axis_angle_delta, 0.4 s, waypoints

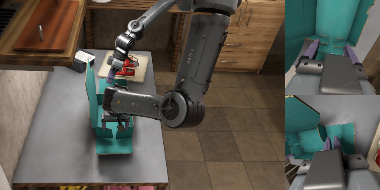R 293 -173 111, 37 24 -90, 1 -97 -25, 12. L 274 114 89, 0 -21 -98, -100 0 -1, 82. Base. Camera 315 908 964, -13 -74 -66, -99 11 8

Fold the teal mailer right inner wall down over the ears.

right position: -2.5 -10.9 -1.8; rotation: 0.87 0.44 -0.22 4.9; gripper: 5.6
left position: 0.1 -0.1 -0.8; rotation: 0.59 0.78 0.18 0.4; gripper: 6.4
base: 0.0 0.0 0.0
